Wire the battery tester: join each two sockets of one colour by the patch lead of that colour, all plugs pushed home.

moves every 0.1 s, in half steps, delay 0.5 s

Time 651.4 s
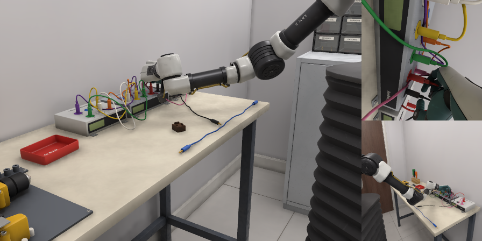C520 R477578581526544586405497531009t517530606i518563608m506544569r490541562l479539558e567550534

R560470400467484493500r500499501
R564486399467486491500
R566500400467486491500r500500501
R565510401465486493500
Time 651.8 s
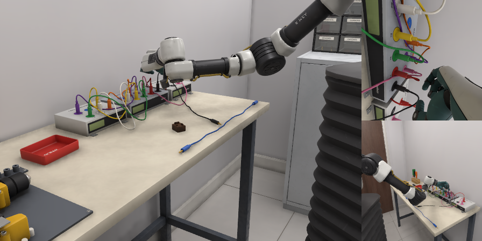C520 R479567574523552583404501526011t517529606i517567608m506543574r490541565l478539559e569548539

R567518402465486493500
R567524404465486493500
R567528404465486493500
R567532404465486493500
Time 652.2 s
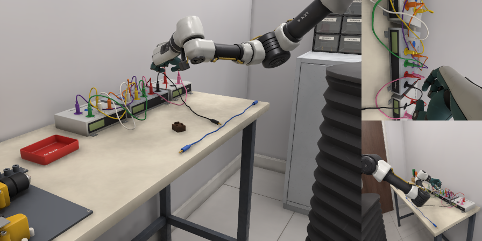C520 R490563555517568572402510514010t517529606i517565608m506543574r490540566l478539559e575544549

R566536406465486493500
R564538405467486493500
R564540407467486493500
R564542407465486493500
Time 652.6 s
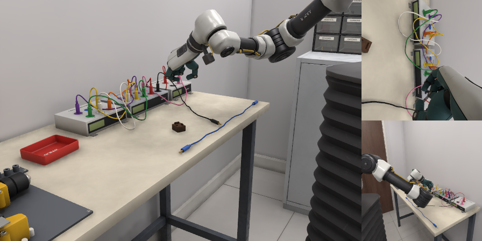C520 R502567536513581556401515501010t517529606i517565608m506543574r490540566l478539559e581541556

R562542413465484493500
R559544418467484493500
R552540429467484493500
R543532439467486493500
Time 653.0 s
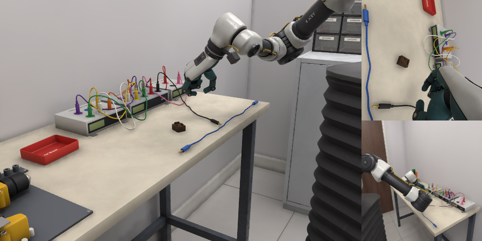C520 R515575517512592538403519487010t517529606i517565608m506543574r490540566l478539559e588542557

R532526457467486493500
R523520469469486494500
R513510483479490494500
hold
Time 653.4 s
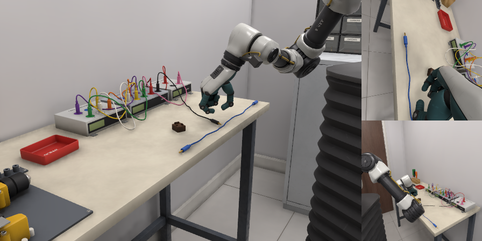C520 R527584501513597518406518473010t517529606i517565608m506543574r490540566l478539559e600553551

hold
hold
R499498496
hold
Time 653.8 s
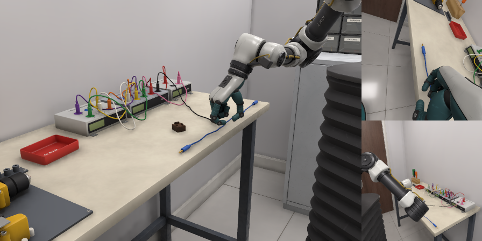C520 R533589492517599499410515460010t517529606i517565608m506543574r490540566l478539559e604545559

B501494496
B501484489
B500473481
B500464475
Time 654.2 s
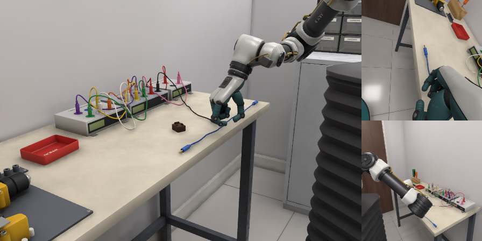C520 R534589492518598496410515459010t517529606i517565608m506543574r490540566l478539559e602541563

B500459471
B500457469
B500458470
B501462473
